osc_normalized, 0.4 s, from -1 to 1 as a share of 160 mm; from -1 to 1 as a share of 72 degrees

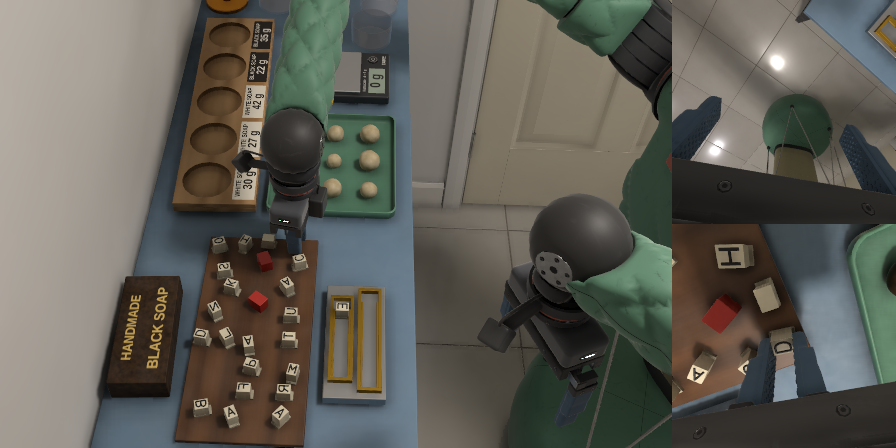R 720 -193 31, 0 0 -100, -56 -83 0, 17. L 595 241 250, 0 0 -100, 0 -100 0, 110. Camera 974 611 1038, -24 -61 -76, -93 36 1

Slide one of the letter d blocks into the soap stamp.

[0.002, 0.001, 0.114, 0.002, 0.001, 0.003, 1.00, 0.003, -0.002, -0.001, 0.000, 0.000, 0.000, -1.00]
